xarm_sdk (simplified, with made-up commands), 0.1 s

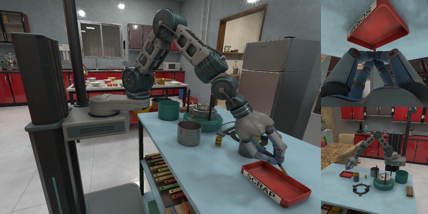R 539 -504 100, 44 -47 -77, 89 10 45, 2, tips 0 -10 157, 10 0 158, 0 11 157, -11 0 158. Base. Camera 72 -758 374, 33 90 -29, 94 -34 2
arm.set_servo_cartesian([538.6, -503.5, 99.6, 149.5, 27.2, 81.1])
arm.set_gripper_position(10)
arm.move_thumb(0.0, -9.9, 156.7)
arm.move_index(9.8, 0.0, 157.7)
arm.move_middle(0.0, 11.0, 157.0)
arm.move_ring(-10.9, 0.0, 157.6)
base.move(0.0, 0.0, 0.0)

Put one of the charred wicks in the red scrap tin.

arm.set_servo_cartesian([538.4, -502.9, 87.3, 149.5, 27.2, 81.1])
arm.set_gripper_position(0)
arm.move_thumb(0.0, 3.1, 148.9)
arm.move_index(-12.0, 0.0, 143.4)
arm.move_middle(-1.0, -9.0, 144.0)
arm.move_ring(12.1, 0.0, 142.6)
base.move(0.1, 0.0, 0.0)
